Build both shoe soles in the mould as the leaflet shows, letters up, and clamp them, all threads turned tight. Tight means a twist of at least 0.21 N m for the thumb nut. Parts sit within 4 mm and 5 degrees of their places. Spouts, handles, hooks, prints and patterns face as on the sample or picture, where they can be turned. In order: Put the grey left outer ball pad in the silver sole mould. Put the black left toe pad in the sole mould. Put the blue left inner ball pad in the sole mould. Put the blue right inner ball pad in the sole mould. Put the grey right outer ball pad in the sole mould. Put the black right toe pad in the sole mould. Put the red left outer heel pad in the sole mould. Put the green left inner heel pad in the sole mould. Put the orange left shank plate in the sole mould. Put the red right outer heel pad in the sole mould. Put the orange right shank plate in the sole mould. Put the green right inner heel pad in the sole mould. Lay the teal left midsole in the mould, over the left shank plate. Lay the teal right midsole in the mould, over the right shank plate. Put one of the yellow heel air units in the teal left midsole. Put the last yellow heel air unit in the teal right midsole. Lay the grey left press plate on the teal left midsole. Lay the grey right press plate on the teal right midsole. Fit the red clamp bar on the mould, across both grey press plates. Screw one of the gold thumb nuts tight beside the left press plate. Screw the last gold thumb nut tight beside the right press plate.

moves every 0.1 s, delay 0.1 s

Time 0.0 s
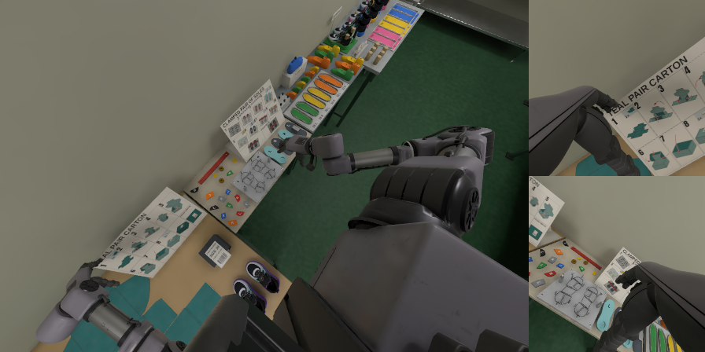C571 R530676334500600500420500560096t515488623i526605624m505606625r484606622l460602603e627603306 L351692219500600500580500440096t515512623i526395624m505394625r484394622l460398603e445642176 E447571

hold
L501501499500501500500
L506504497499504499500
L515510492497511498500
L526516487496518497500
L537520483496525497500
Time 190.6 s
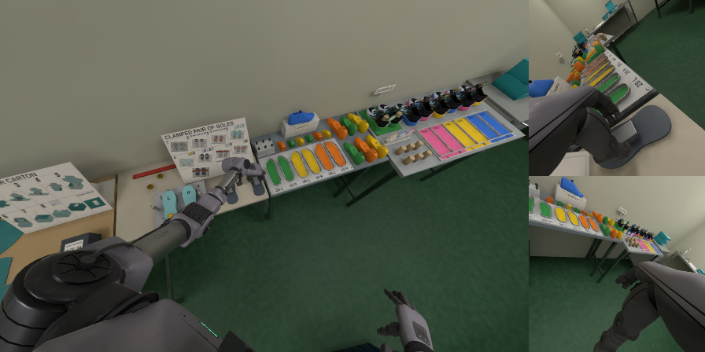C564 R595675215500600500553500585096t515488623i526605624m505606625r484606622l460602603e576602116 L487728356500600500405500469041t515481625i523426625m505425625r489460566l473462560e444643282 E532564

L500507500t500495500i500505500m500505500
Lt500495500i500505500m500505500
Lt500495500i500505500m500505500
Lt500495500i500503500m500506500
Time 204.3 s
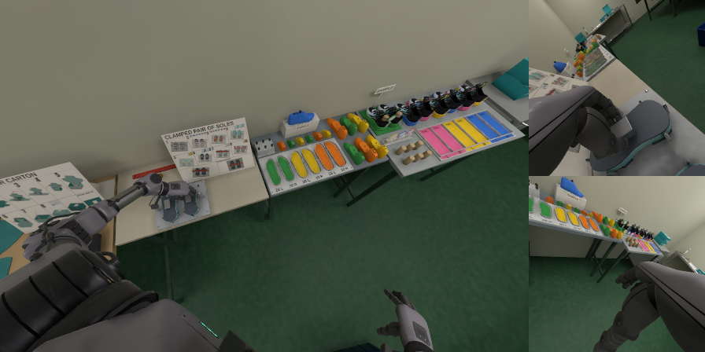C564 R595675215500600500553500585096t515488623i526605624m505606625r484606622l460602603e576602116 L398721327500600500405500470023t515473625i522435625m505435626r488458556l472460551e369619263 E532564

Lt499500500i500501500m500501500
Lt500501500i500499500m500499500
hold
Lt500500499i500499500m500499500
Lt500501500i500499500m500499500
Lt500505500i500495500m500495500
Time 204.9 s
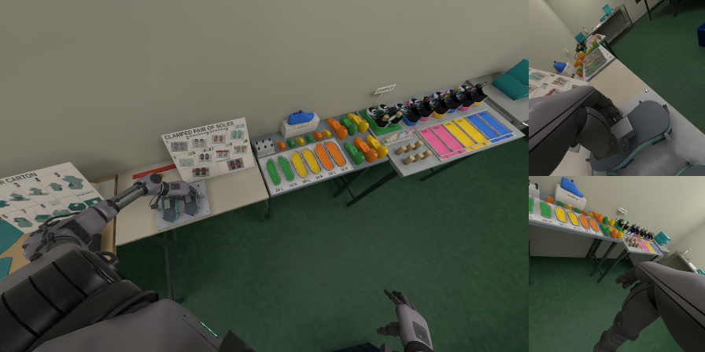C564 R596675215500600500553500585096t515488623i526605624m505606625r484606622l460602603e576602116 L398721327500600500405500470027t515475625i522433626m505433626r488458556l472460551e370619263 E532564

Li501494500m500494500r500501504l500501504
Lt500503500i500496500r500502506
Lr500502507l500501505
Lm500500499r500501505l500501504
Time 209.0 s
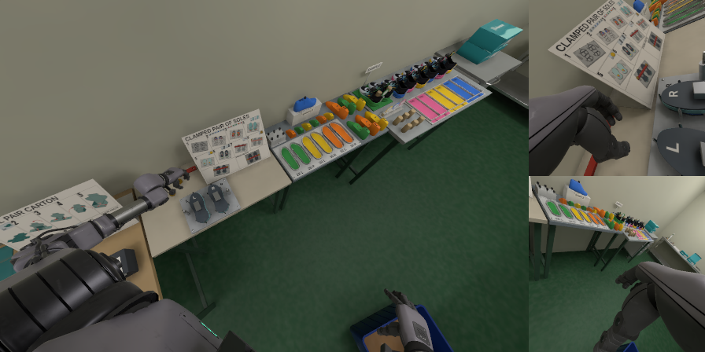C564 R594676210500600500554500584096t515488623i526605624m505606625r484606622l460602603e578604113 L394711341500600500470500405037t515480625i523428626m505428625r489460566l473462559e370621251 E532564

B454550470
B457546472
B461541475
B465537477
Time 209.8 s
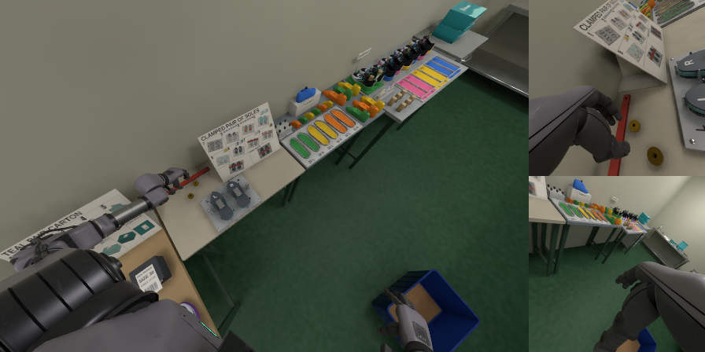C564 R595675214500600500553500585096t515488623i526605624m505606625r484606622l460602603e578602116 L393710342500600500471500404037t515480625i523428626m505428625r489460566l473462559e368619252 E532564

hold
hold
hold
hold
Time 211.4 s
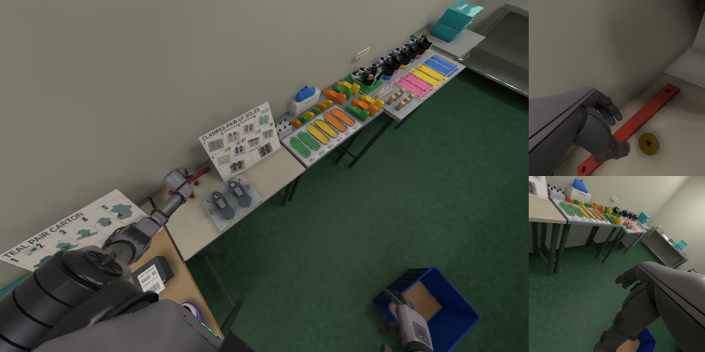C564 R600672216500600500552500586096t515488623i526605624m505606625r484606622l460602603e581600117 L392726356501600500554499416037t515480625i523428626m505428625r489460566l473462559e401639260 E532564

L498506504500492501500
hold
hold
hold
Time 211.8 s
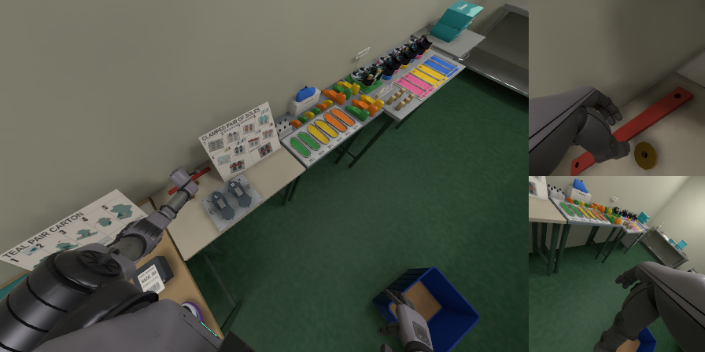C564 R600672216500600500552500586096t515488623i526605624m505606625r484606622l460602603e582600117 L391728358500600500563500422037t515480625i523428626m505428625r489460566l473462559e408641266 E532564

hold
hold
hold
L501501500
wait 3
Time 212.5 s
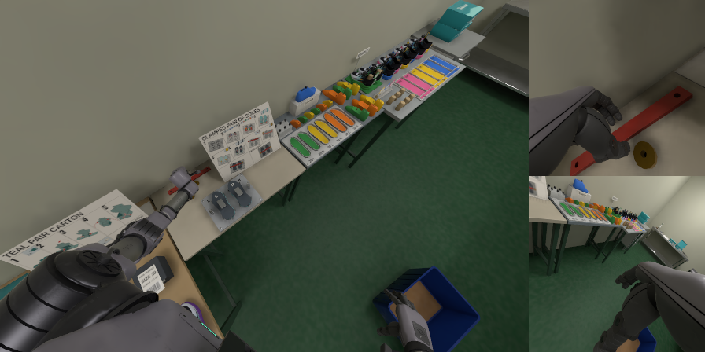C564 R600672216500600500552500586096t515488623i526605624m505606625r484606622l460602603e582600117 L391728358500600500563500422037t515480625i523428626m505428625r489460566l473462559e408641266 E532564

L499506500t500497500i500503500m500501500
L499511500501500500500t500494500i499506500m500505500
L500511500t500494500
Lt500494500i499506500m500505500
L500502500t500495500i499506500m500505500
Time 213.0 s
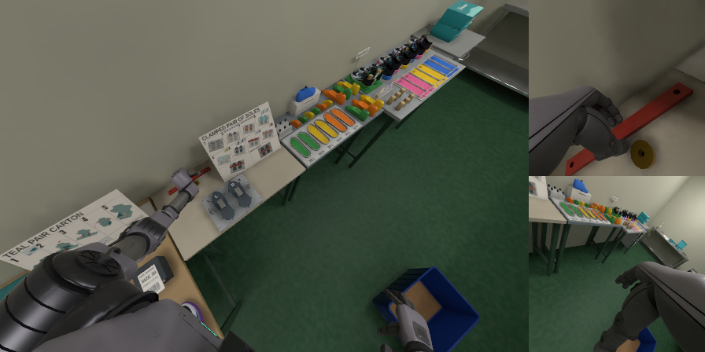C564 R600672216500600500552500586096t515488623i526605624m505606625r484606622l460602603e582600117 L391731358500600500563500422030t515476625i522432626m505430625r489460566l473462559e411641268 E532564

Lt501495500i499506500m500505500
Lt501499499i500501499m500505500
Lt501493498i500505498m500501499
Lt502484495i499509497m500505497r500500497l500500498
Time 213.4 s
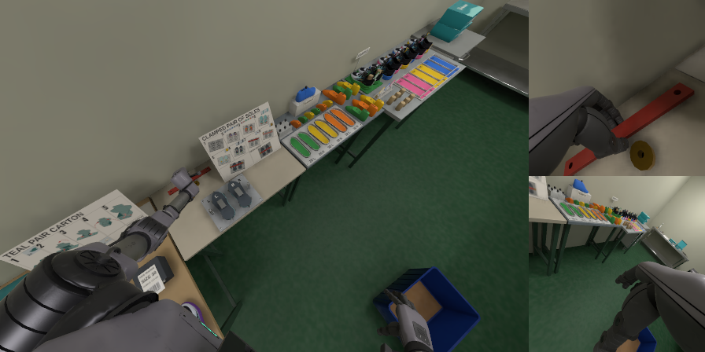C564 R600672216500600500552500586096t515488623i526605624m505606625r484606622l460602603e582600117 L391731358500600501563500422023t515474625i522436626m505436626r489460566l473462559e411641268 E532564

Lt502475492i499512496m500508496
Lt503475492i499513496m500509496r500500497l500500497
Lr500500497
L500500500l500500498
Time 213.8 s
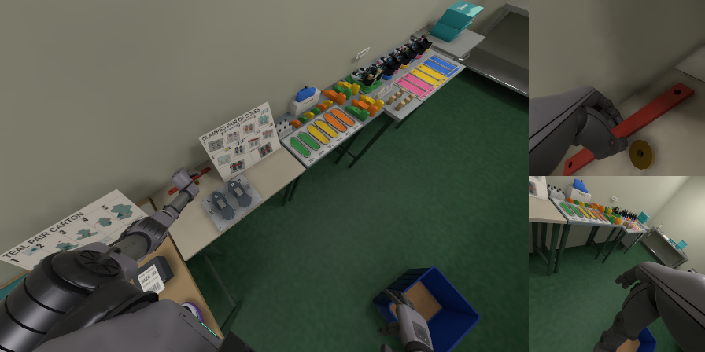C564 R600672216500600500552500586096t515488623i526605624m505606625r484606622l460602603e582600117 L391731358500600501563500422021t514472624i522437625m505436625r489460563l473462556e411641268 E532564

L500495500r500500497l500500498
L500489499r500500497l500500498
L502478495
L506469490r500499497l500499498
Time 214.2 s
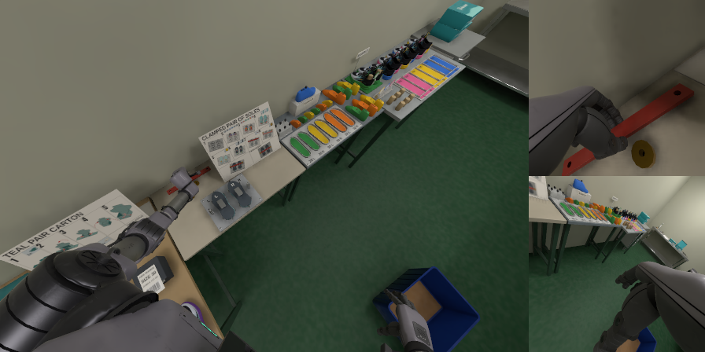C564 R600672216500600500552500586096t515488623i526605624m505606625r484606622l460602603e582600117 L391729357500600500563500422020t514472624i522436625m505436625r489460559l473462554e409641267 E532564

L512464481
L519462474
L524465469r500499499l500499499
L528467468
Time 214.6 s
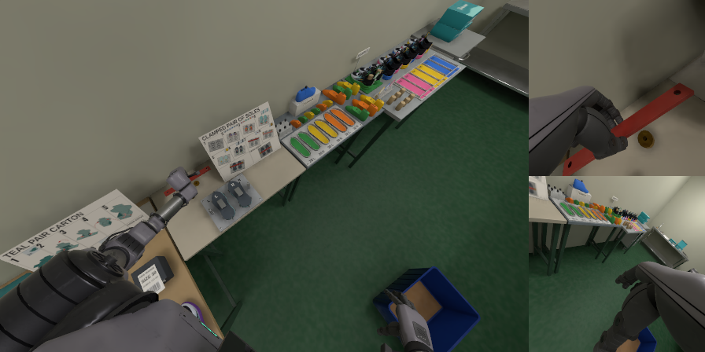C564 R600672216500600500552500586096t515488623i526605624m505606625r484606622l460602603e582600117 L397714349500600501563501422020t514472624i522436625m505436625r488459557l473461552e397639255 E532564

L531473469
L532481472r500499499l500499499
L534489475
L536494477
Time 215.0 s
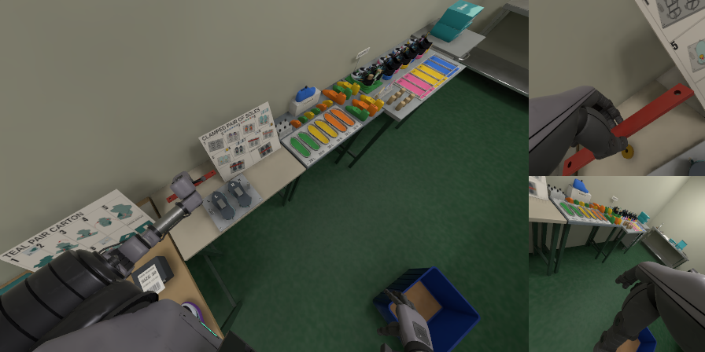C564 R600672216500600500552500586096t515488623i526605624m505606625r484606622l460602603e582600117 L410704337500600501563501422020t514472624i522436625m505436625r488458556l472460551e393638244 E532564

L538498481
L540500484
L542500487
L542500490
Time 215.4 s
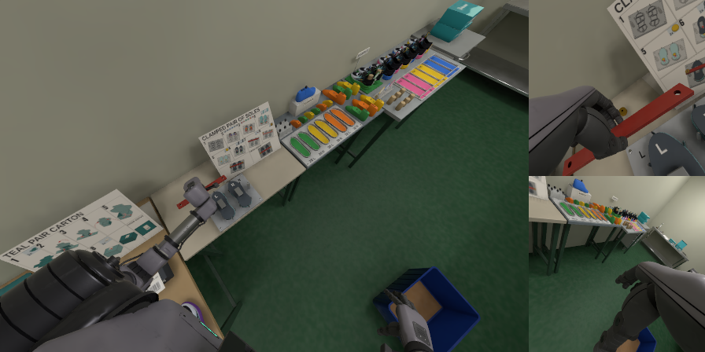C564 R600672216500600500552500586096t515488623i526605624m505606625r484606622l460602603e582600117 L426704329500600501563501422020t514472624i522436625m505436625r488457555l472460551e406645236 E532564

L543500494
L545500497
L543500500
L540500502
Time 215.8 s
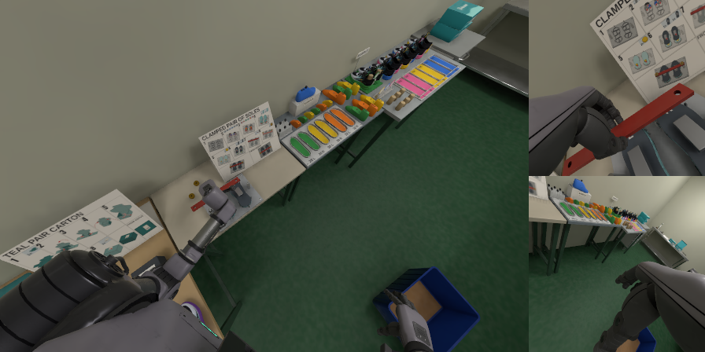C564 R600672216500600500552500586096t515488623i526605624m505606625r484606622l460602603e581600117 L441704327500600501563501422020t514472624i522436625m505436625r488457555l472460551e425650232 E532564

L532500503
L521500503
L510502502
L503504501
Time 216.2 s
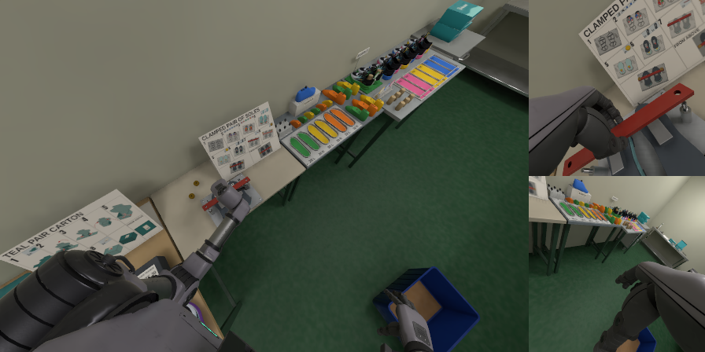C564 R600672216500600500552500586096t515488623i526605624m505606625r484606622l460602603e582600117 L455704328500600501563501422020t514472624i522436625m505436625r488457555l472460551e439652233 E532564

L500504500
L499503500
L500502500
L500501500
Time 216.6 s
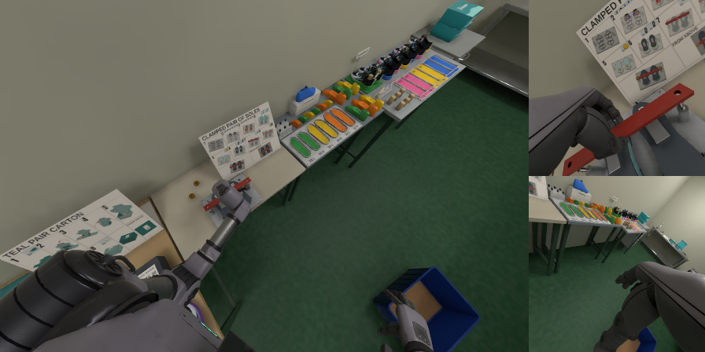C564 R600672216500600500552500586096t515488623i526605624m505606625r484606622l460602603e582600117 L455706328500600500563500422020t514472624i522436625m505436625r488457555l472460551e440652233 E532564

hold
hold
L501500499500499499500
L502500497
L502501496500499499500
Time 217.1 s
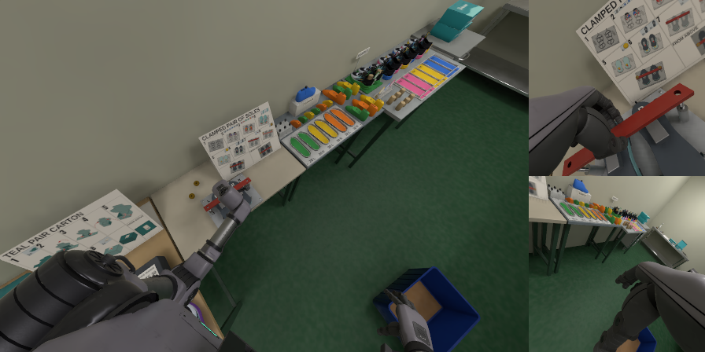C564 R600672216500600500552500586096t515488623i526605624m505606625r484606622l460602603e582600117 L456706328501600501563500423020t514472624i522436625m505436625r488457555l472460551e440652233 E532564

L501503498
L500504500
L500504500
L500503500
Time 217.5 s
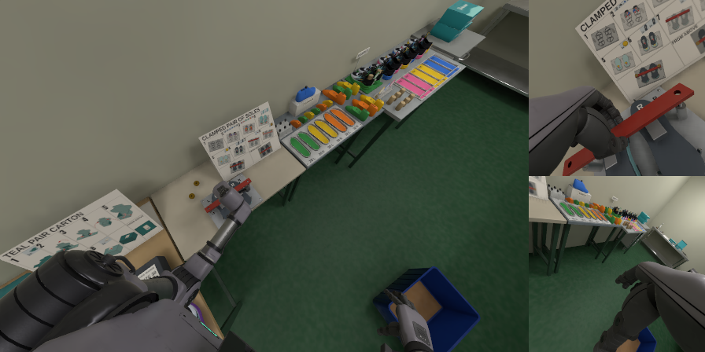C564 R600672216500600500552500586096t515488623i526605624m505606625r484606622l460602603e582600117 L456707327501600501564500423020t514472624i522436625m505436625r488457555l472460551e440652232 E532564

L500503500
L500503500
L500504500
L500504500
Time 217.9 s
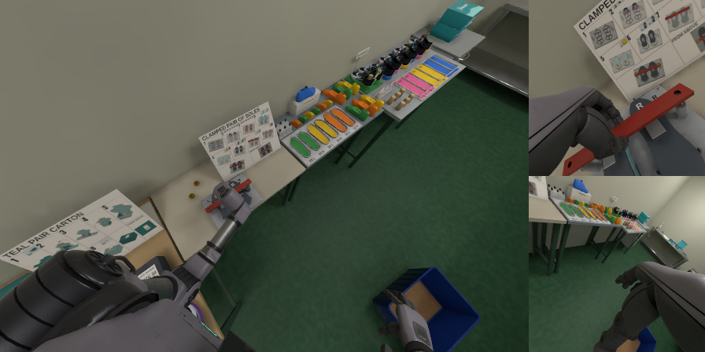C564 R600672216500600500552500586096t515488623i526605624m505606625r484606622l460602603e582600117 L456709327501600501564500423020t514472624i522436625m505436625r488457555l472460551e440652232 E532564

hold
hold
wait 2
L500501500501501499500
L500503500
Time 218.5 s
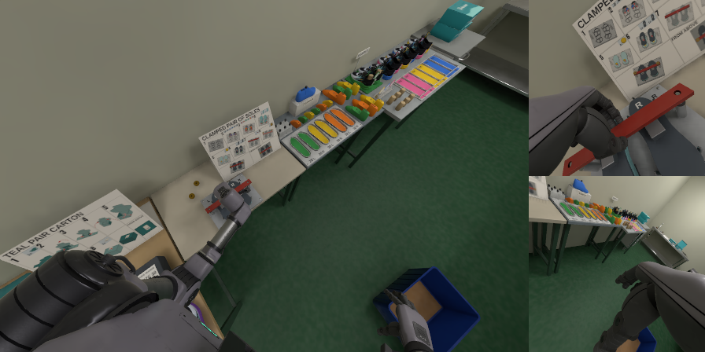C564 R600672216500600500552500586096t515488623i526605624m505606625r484606622l460602603e582600117 L456710327501600501564500423020t514472624i522436625m505436625r488457555l472460551e440652233 E532564

L500505500
L500506500
L500505500
L500505500
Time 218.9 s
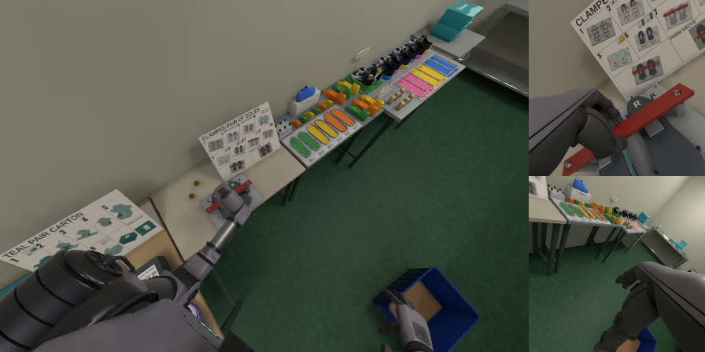C564 R600672216500600500552500586096t515488623i526605624m505606625r484606622l460602603e582600117 L456712327502600501563500422020t514472624i522436625m505436625r488457555l472460551e440652232 E532564

L500505500
L500504501
L500504500
L500503500
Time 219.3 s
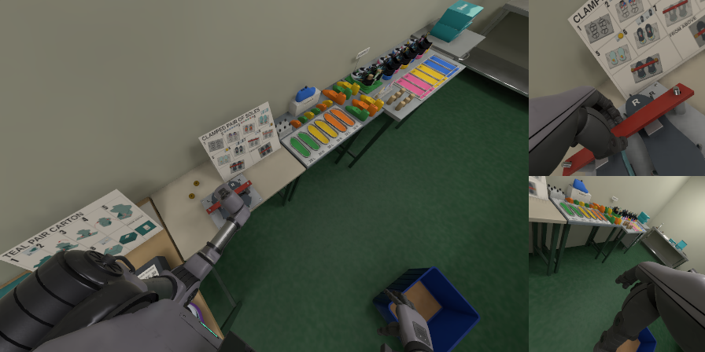C564 R600672216500600500552500586096t515488623i526605624m505606625r484606622l460602603e582600117 L456714327502600502563500422020t514472624i522436625m505436625r488457555l472460551e440652233 E532564

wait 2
Lt503479494i499512497
L500500500t501490498i500505499m500504499
Lt500500499i500499500m500499500
Lt500501500
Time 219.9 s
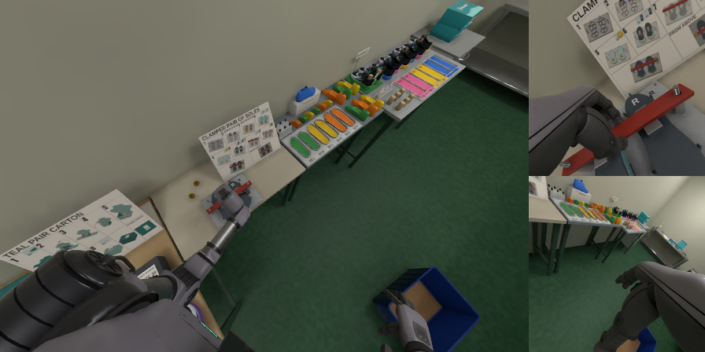C564 R600672216500600500552500586096t515488623i526605624m505606625r484606622l460602603e582600117 L456715327502600502563500422021t514472624i522436626m505436625r488457555l472460551e440652233 E532564

Lm500499500
Li500499500m500499500
Lt500501500i500498500m500498500
Lt500505500i501493500m500495500r500501502l500501501
Lt501509499i501491499m500491500r500501505l500501504
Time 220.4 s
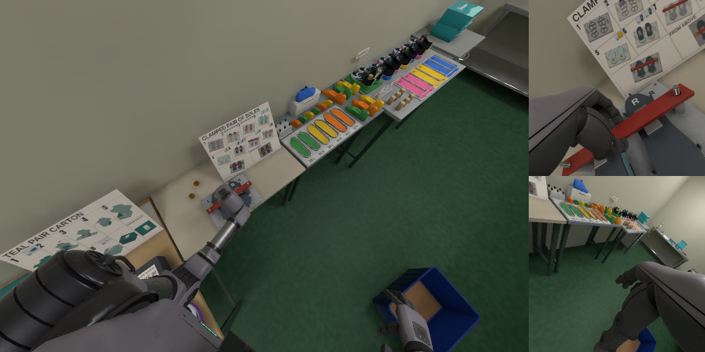C564 R600672216500600500552500586096t515488623i526605624m505606625r484606622l460602603e582600117 L456715327502600502563500422026t514475625i522433626m505433625r488457555l472460551e440652233 E532564

Lt501508500i501491500m500491501r500502508l501502505
Lm500494500r500502507l500502505
Lr500501505l500501504
Lr500500503l500500503
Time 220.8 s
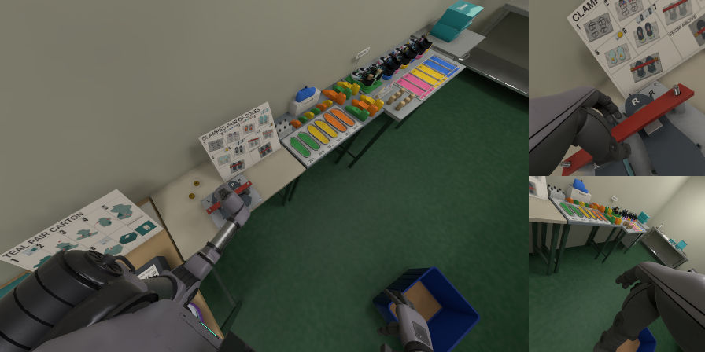C564 R600672216500600500552500586096t515488623i526605624m505606625r484606622l460602603e582600117 L456715327502600501563500422044t515483624i523424626m505424625r489460564l473462557e440652233 E532564

L500503500t500499500r500500502l500500502
L500507500
L500507500
hold
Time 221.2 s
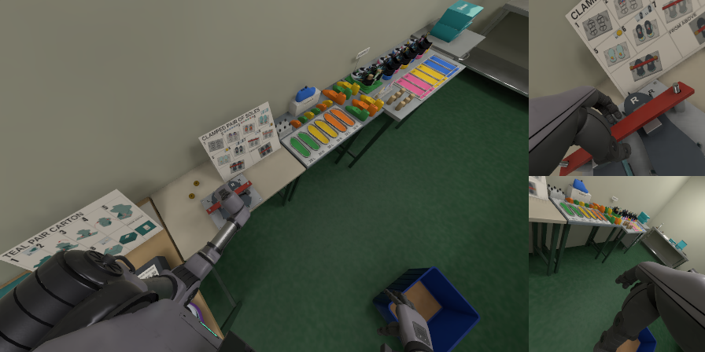C564 R600672216500600500552500586096t515488623i526605624m505606625r484606622l460602603e582600117 L456717327502600501563500422044t515483624i523423626m505423625r489460566l473462559e440652233 E532564

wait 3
Lt500505501i501494501m500507497
Lt500514501i502485501m500521485
Lt500523500i502478500m500531465
Lt500524498i502479498m500524458
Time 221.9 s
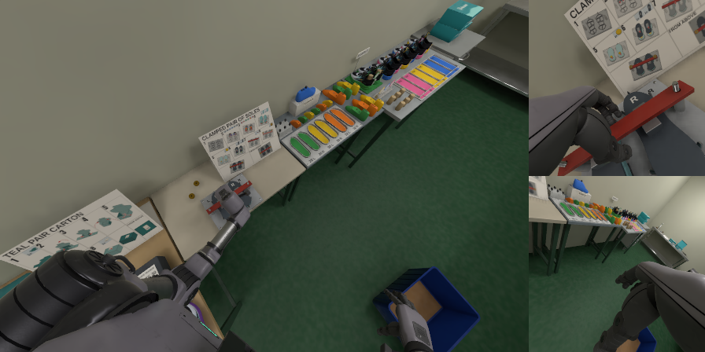C564 R600672216500600500552500586096t515488623i526605624m505606625r484606622l460602603e582600117 L456717327502600502563500422048t515488625i524417627m505433620r489460566l473462559e440652233 E532564

L501501499m500518463
hold
Lm500501493
Li500499500
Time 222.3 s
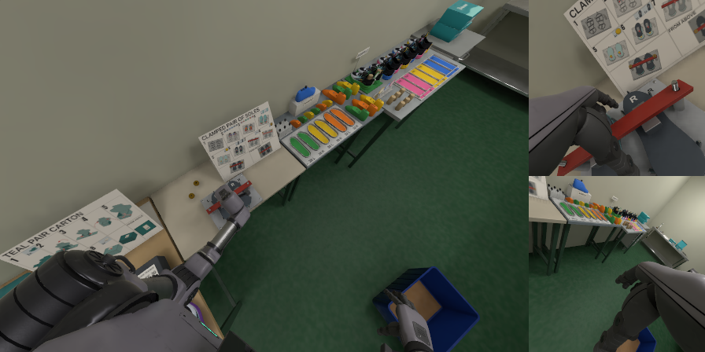C564 R600672216500600500552500586096t515488623i526605624m505606625r484606622l460602603e582600117 L456717327502600501563500422070t515511623i526396625m505456577r489460566l473462559e440652233 E532564

hold
hold
L500495500t500494501i500502500
L500489500t500490501i499505500
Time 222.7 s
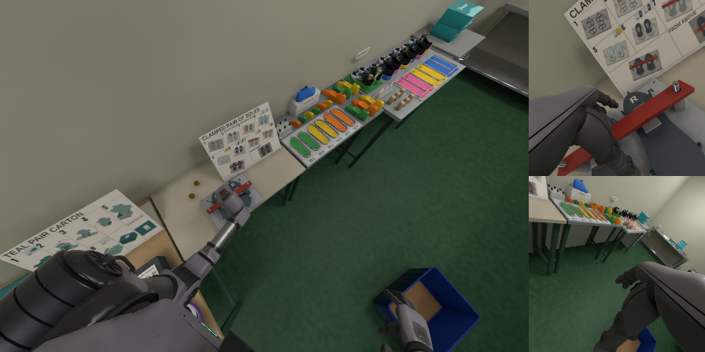C564 R600672216500600500552500586096t515488623i526605624m505606625r484606622l460602603e582600117 L456717327502600501563500422070t515512623i526396625m505457574r489460566l473462559e440652233 E532564

L500483500t500488501i499507500
L497481501t500489500i499508500
L489485505t500489500i499509500
L479492510t500489500i499510500
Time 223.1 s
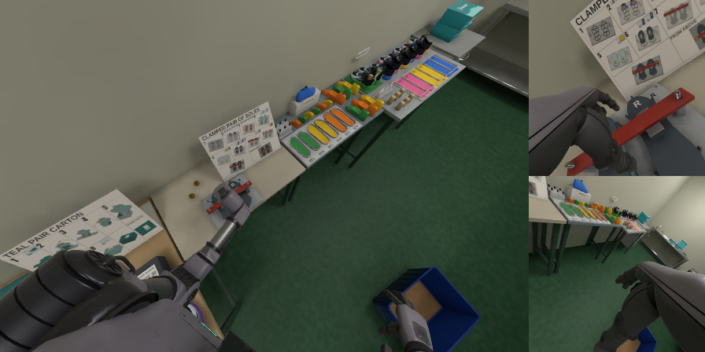C564 R600672216500600500552500586096t515488623i526605624m505606625r484606622l460602603e582600117 L456711327502600502563500422053t515499624i525405626m505457574r489460566l473462559e439652232 E532564

L468498515t500489500i499511500
L459499518500500501500t500494500i499510500
L454499521t500497500i499510500
L453500522t500498500i500505500
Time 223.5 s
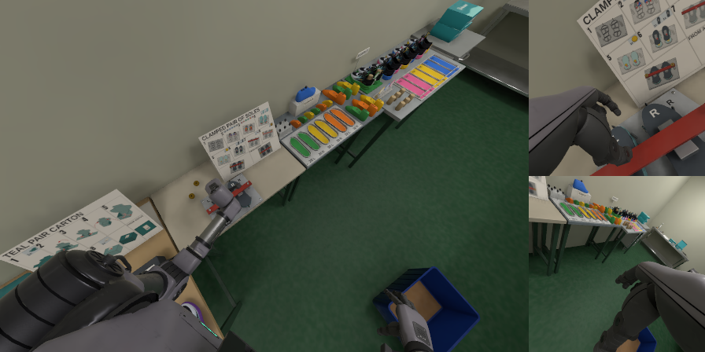C564 R600672216500600500552500586096t515488623i526605624m505606625r484606622l460602603e582600117 L444709333502600501563500422034t515487624i524418626m505457574r489460566l473462559e428651237 E532564

L453505522499500501500i500504500
L453511521t500498500
L453520521t500499500i500503500
L455526520t500492499i499509498m500500498r500500499l500500499
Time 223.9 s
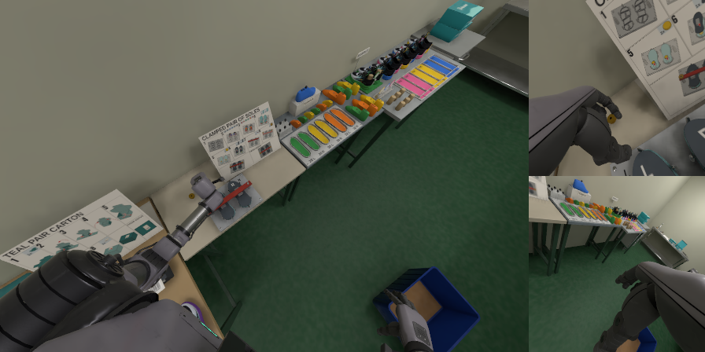C564 R600672216500600500552500586096t515488623i526605624m505606625r484606622l460602603e582600117 L424711341501600500563500422029t515485624i523424626m505457574r489460566l473462559e412647246 E532564

L456530520500500501500t500499500i500500499m500499500r500500501l500500501
L460528519i500497500m500500501r500500501
L470521514m500500501r500500501l500500501
L481514509t500501500
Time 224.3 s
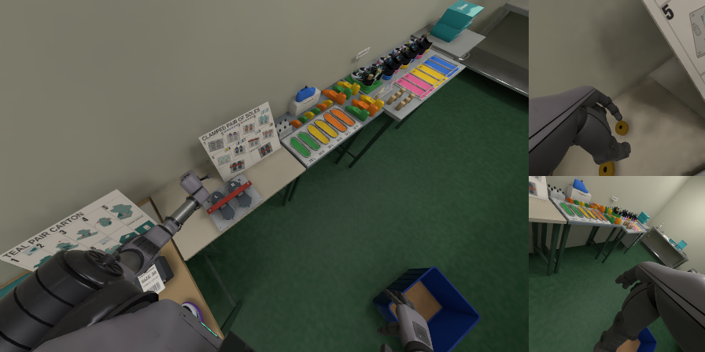C564 R600672216500600500552500586096t515488623i526605624m505606625r484606622l460602603e582600117 L406722349500600500563500422025t515482624i523426625m505456574r489460566l473462560e407644255 E532564

L491508504r500500499
hold
hold
hold
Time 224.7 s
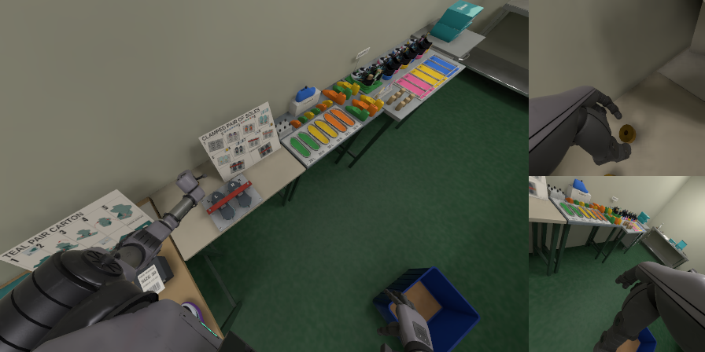C564 R600672216500600500552500586096t515488623i526605624m505606625r484606622l460602603e582600117 L401726352500600500563500422027t515483624i523424625m505457574r489460566l473462560e408643258 E532564

hold
L501509499t500498500i500501500
L502516499t500495500i500504500
L502514499
L501506500t500496500i500504500
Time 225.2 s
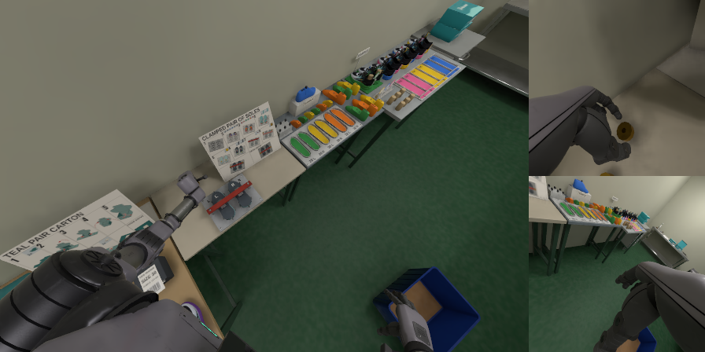C564 R600672216500600500552500586096t515488623i526605624m505606625r484606622l460602603e582600117 L401730351500600500563500422025t515481624i523426625m505457574r489460566l473462560e410644259 E532564

L499502500t500496500i500504500
Li500504500
Lt500496500i500504500
Lt500496500i500504500
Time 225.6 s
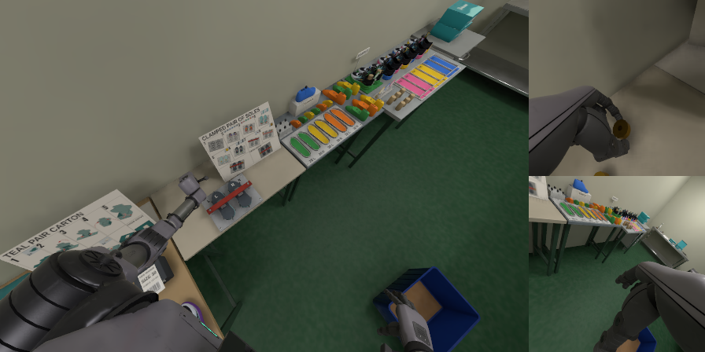C564 R600672216500600500552500586096t515488623i526605624m505606625r484606622l460602603e582600117 L401731351500600500563500422018t515477624i523430625m505457574r489460566l473462560e411644260 E532564

Lt500501500i500501500
Lt500496499i500504499m500500499l500500499
L501499499t501492498i500508498m500500497r500500497l500500497
L503494496500498500500t501488497i499510497
L506488491500495500500m500500497r500500497l500500497
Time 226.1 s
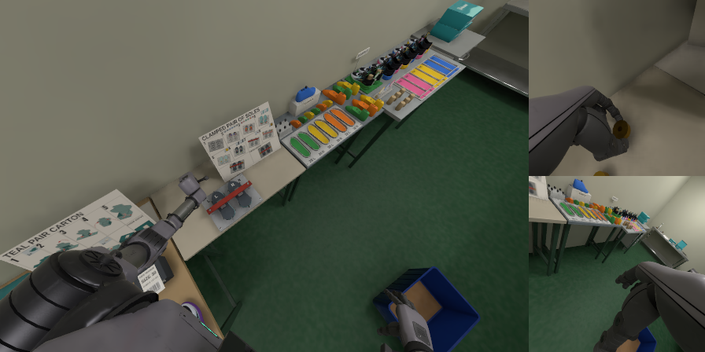C564 R600672216500600500552500586096t515488623i526605624m505606625r484606622l460602603e582600117 L402731351500600500563500422014t515474624i522433625m505457572r489460564l473462558e411644260 E532564

L512478482500490500500t501489498i499511497m500500497r500500497l500500498
L518469474500485500500m500500497l500500498
L522461468499482500500m500500497r500500497l500500498
L523460467499481500500m500500497r500499497l500500498
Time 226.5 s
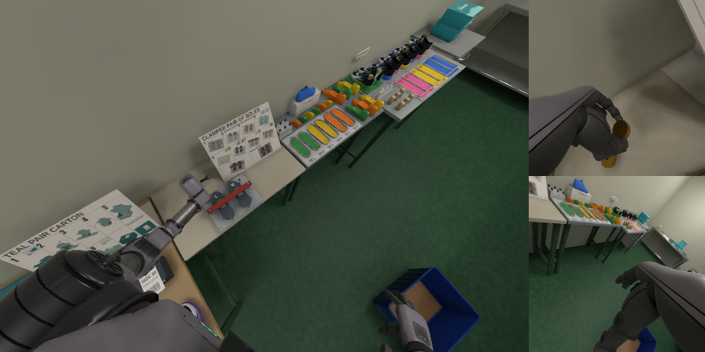C564 R600672216500600500552500586096t515488623i526605624m505606625r484606622l460602603e582600117 L408721343500600501575501434013t514474624i522434625m505456569r489460561l473462555e408645252 E532564

L523459467500481500500
L524460466500481500500m500500497r500499498l500499498
L523465465499481500500
L524471465499481500500t502489497m500499497r500499498l500499498
